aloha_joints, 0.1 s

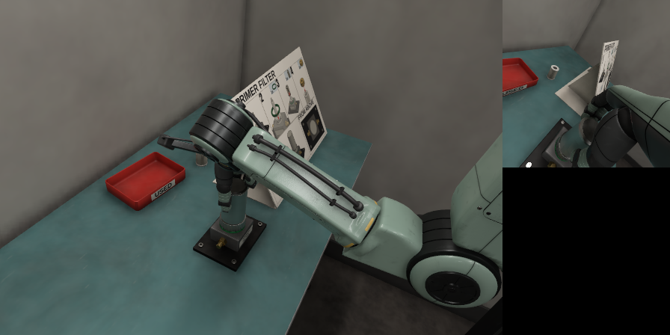R joints 7 -1 112 -39 -106 76, 450 -172 144, 1 0 -100, -11 -99 0, 54, tips 20 19 149, 31 93 150, 8 93 150, -14 48 80. Torso joints 825. Camera 326 337 636, 14 -77 -63, -96 -25 9
[0.127, -0.010, 1.961, -0.681, -1.853, 1.325, 0.47, 0.020, 0.019, 0.149, 0.031, 0.093, 0.150, 0.008, 0.093, 0.150, -0.014, 0.048, 0.080, 0.825]

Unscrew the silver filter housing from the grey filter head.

[0.130, -0.005, 1.956, -0.679, -1.860, 1.317, 0.47, 0.020, 0.019, 0.149, 0.031, 0.093, 0.150, 0.008, 0.093, 0.149, -0.014, 0.048, 0.079, 0.825]
